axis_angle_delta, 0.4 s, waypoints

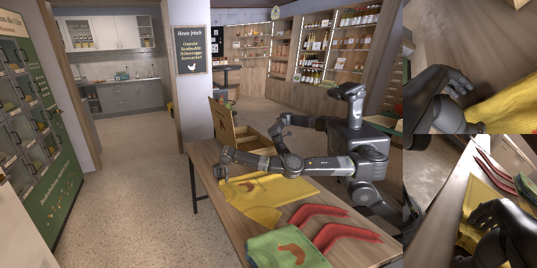R 351 -51 828, -6 13 -99, -42 90 14, 58, tips 15 10 124, 21 83 125, 4 83 125, -13 83 122, -28 86 109. L 722 155 827, -7 12 -99, -55 83 14, 58, tips 15 -10 124, 21 -83 125, 4 -83 126, -13 -84 121, -27 -83 111. Base. Camera 596 1067 1543, 24 -88 -42, -97 -24 -6

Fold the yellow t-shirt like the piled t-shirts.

right position: 0.4 -0.8 0.2; gripper: 5.8; thumb: -0.1 -0.1 -0.1; index: 0.0 0.0 0.0; middle: 0.0 0.1 -0.1; ring: 0.0 0.0 0.0; little: 0.1 0.0 0.0
left position: 0.5 -0.8 0.3; gripper: 5.8; thumb: 0.0 0.1 0.0; index: 0.0 0.0 0.0; middle: 0.0 0.0 0.0; ring: 0.0 0.0 0.0; little: -0.1 -0.3 -0.1
